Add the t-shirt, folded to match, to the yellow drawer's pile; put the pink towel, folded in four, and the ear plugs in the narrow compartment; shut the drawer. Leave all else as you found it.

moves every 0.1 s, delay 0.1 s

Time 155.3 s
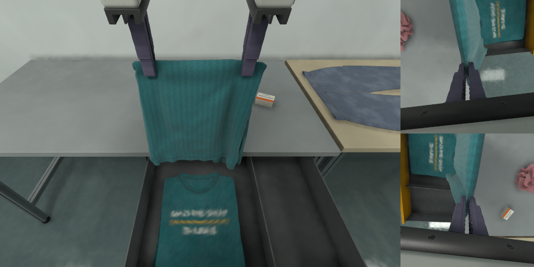C546 R527559343500599516499484599007e584503285 L476559343499599516500516401008e420500283 E500546

R499525511 L499525511501499499500
R500525510 L499526510
R500525509 L499525509501500500500
R500525508 L500525509e502509505
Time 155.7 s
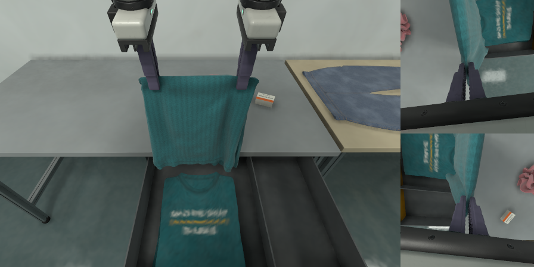C546 R526570348500599516499484599007e584508288 L476570348500599517501517401008e420505286 E500546

R500524508 L500524508e503508505
R500523508 L500522508e502509505
R500522508 L500522508
R500521508 L500521508
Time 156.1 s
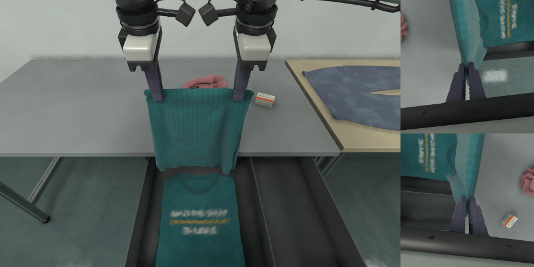C546 R526580352500599516499484599007e583513291 L476580351500599517500517401008e421510288 E500546

R500518508 L500519508
R500517508 L499516509
R500515508 L499515509
R500514508 L500514508
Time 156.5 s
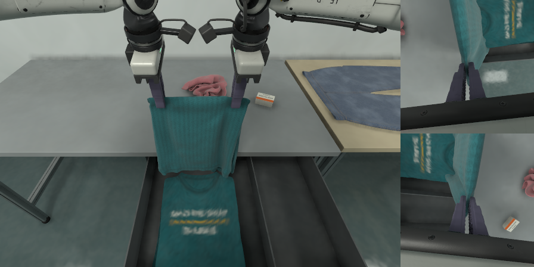C546 R526588355500599516499484599007e581518293 L475588355500598517501517402008e422514291 E500546

R500512507 L500512507
R501510506 L500509506
R501507505 L500507505
R500505504 L500505504
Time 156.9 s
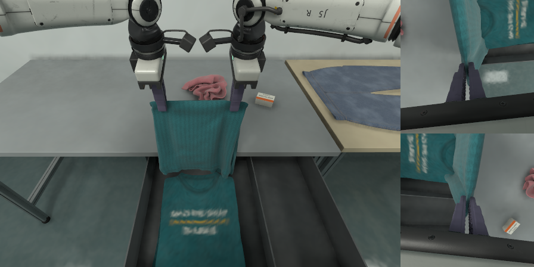C546 R526593358500599516499484599007e580520294 L476593358500599517500517401008e424517292 E500546

R499503503e498498499 L500504503
R500502502 L500503501
hold
R500501500 L500500500
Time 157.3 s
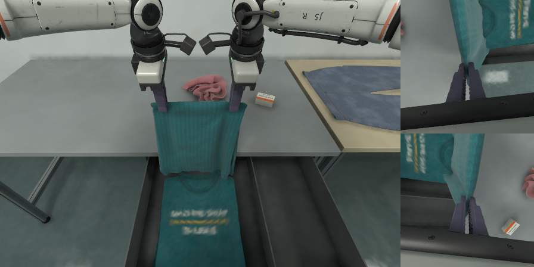C546 R526594359500599517499483599007e579520294 L476594358500598517500517402008e424518293 E500546

hold
hold
hold
hold
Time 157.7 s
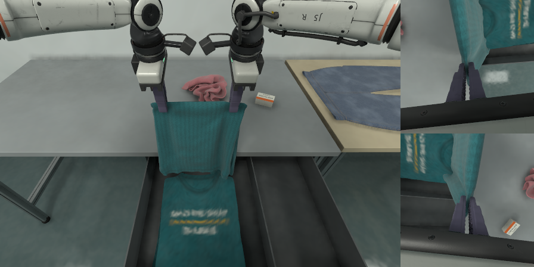C546 R526594359500599517499483599007e578520294 L476594359500598517501517402008e424518293 E500546

hold
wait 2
E500505
E500520
E500534
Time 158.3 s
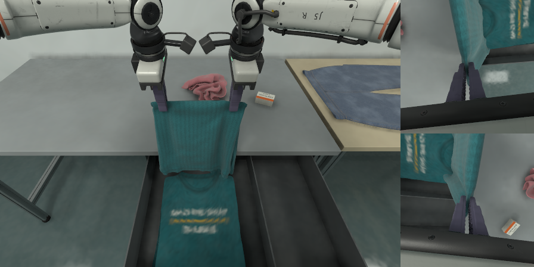C547 R526593359500599517499483599007e578520294 L476593359500598517500517402008e424518293 E500547

E500536
hold
hold
hold
